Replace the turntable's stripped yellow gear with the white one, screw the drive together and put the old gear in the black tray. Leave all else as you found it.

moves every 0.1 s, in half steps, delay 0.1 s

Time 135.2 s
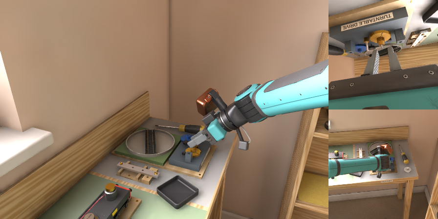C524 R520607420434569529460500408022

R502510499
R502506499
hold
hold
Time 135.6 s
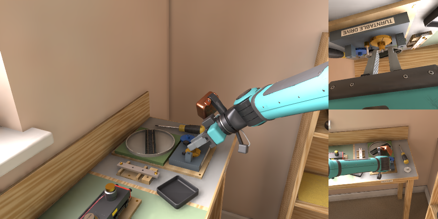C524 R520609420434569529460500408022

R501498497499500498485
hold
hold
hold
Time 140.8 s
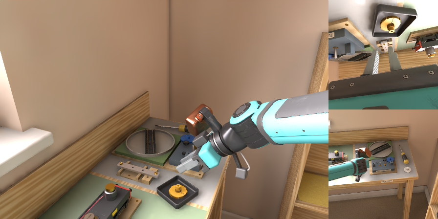C524 R514603396434569528461500408023

R567482619
R566490621501502502500
R566494621
R566498621501502502500
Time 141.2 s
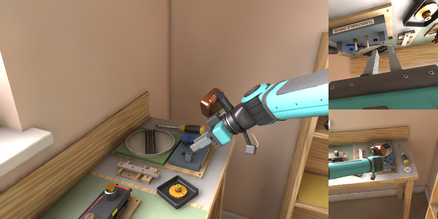C524 R523602414433569528461500408023

R568498620501500502500
R568498620504500503500
R567500619
R563506614
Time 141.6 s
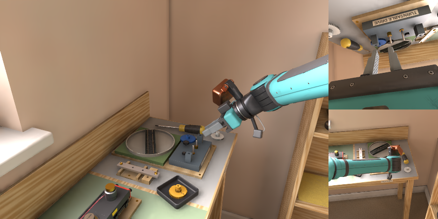C524 R535602435432568529461500408023

R560518607501502502500
R553530597
R544536579
R533538560501500502500
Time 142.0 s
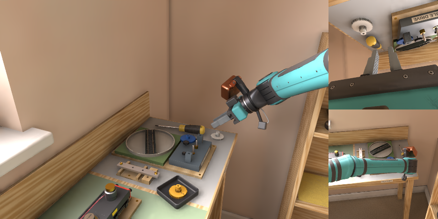C524 R544607453432567529461500408023

R519528535
R510520517
hold
hold
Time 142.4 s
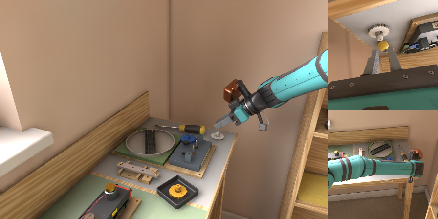C524 R546611458431567529461500408023

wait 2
R501502497
R501506497
R501516497
R501520497503500501500
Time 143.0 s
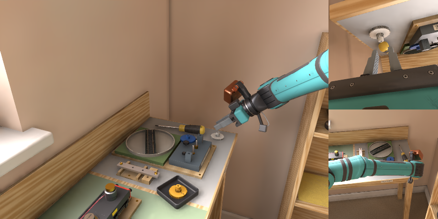C524 R546612458431567529461500408023

R501522497
R501518497
R501514497
hold
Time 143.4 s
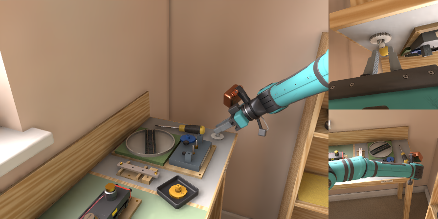C524 R546616458431566530461501408023

R502502499
hold
R502498499500500500484
hold
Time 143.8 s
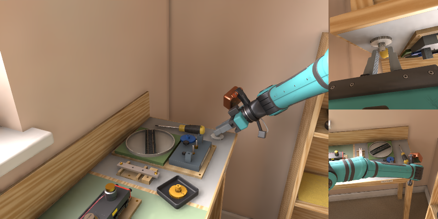C524 R547617458431566530461501408023

hold
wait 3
R499488498
R499478498
R500458496
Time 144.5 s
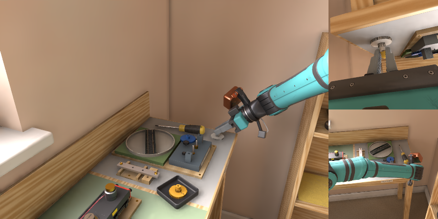C524 R546616458431566530461500408012

R499444494
R491434480
R477430465
R459434442
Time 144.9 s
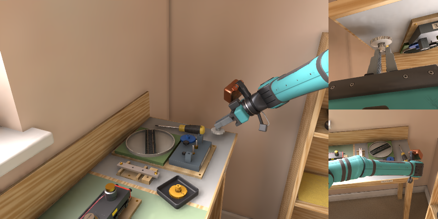C524 R545608456431566530461500408012

R445440422
R436456407
R432470399
R428484395
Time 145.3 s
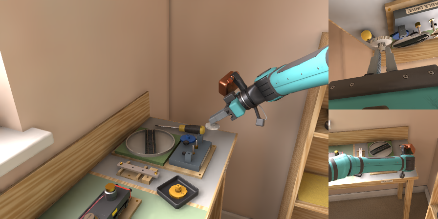C524 R536599443431566530460501408012

R428490395
R431496402
R442500415
R460508439
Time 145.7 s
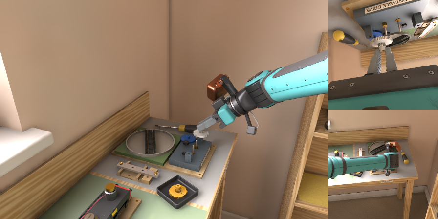C524 R524598426431566530460501408012

R478514462
R490514483
R496512491
R498506496
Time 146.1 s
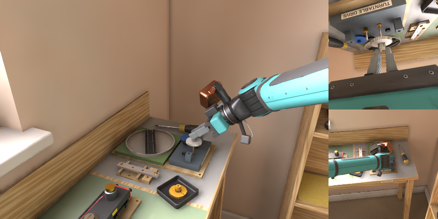C524 R520600420431566530461500408012

hold
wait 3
R501498497
R501500497
R501502497
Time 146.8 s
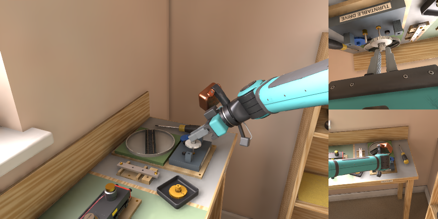C524 R520601420431566530461500408012

R504506498
R504508498
R502510499
R501510497
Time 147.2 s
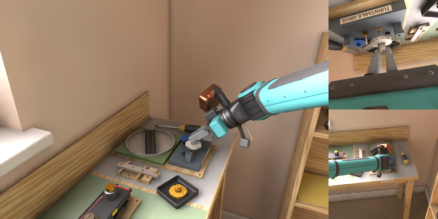C524 R520602420431566530461500408012

R501510497
R501510497
R501510497
R501510497
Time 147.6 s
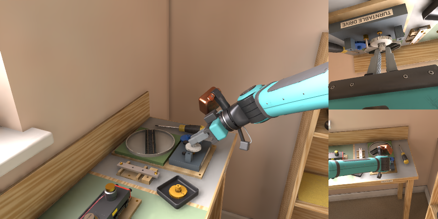C524 R520605420431566530461501408012

R501508497
R501508497
R501510497
R501510497
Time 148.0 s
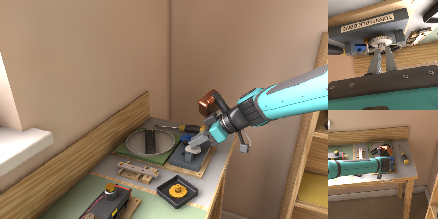C524 R520607420431566530461500408012

R501510497
R501506497
R501504497
hold
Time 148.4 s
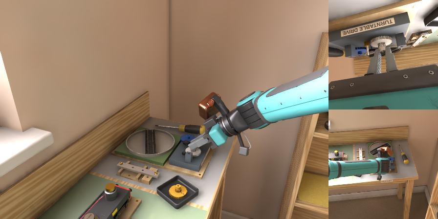C524 R520609420431566530461501408012

hold
hold
R501498497498500501510
hold
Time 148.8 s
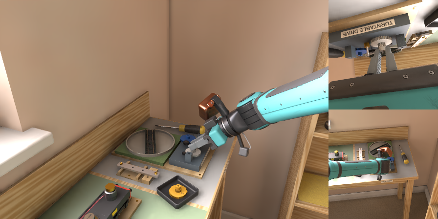C524 R520609420431566530461500408021

hold
hold
R502496499
R502488499
R500478500
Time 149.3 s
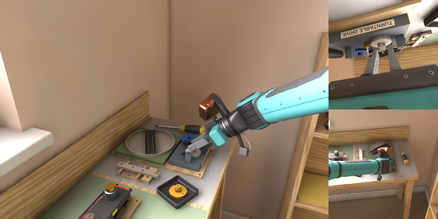C524 R520608420431566529461500408022

R498466510
R498460523
R495466551
R492476577
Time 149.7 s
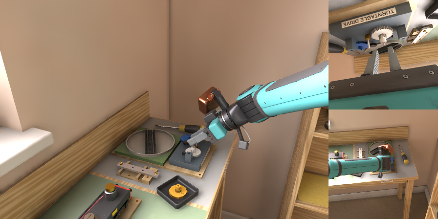C524 R519603424431566529461500408022

R490488591
R489496589501500502500
R493502565
R496506542
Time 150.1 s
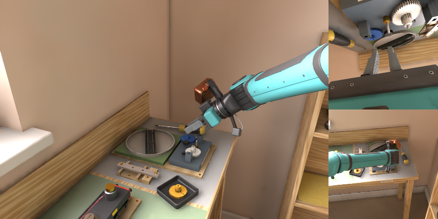C524 R517603439431566529461499408022

hold
R501500506
hold
hold
hold
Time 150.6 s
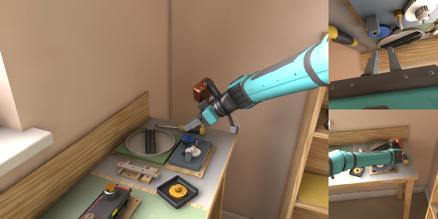C524 R517604441431566529461500408022

R501504497
R501510497
R501522497
R501528497
R501532497
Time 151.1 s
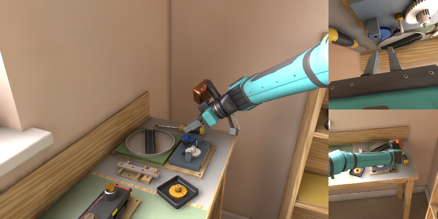C524 R517606441431566529461500408022

R501528497
R501520497
R501510497
hold
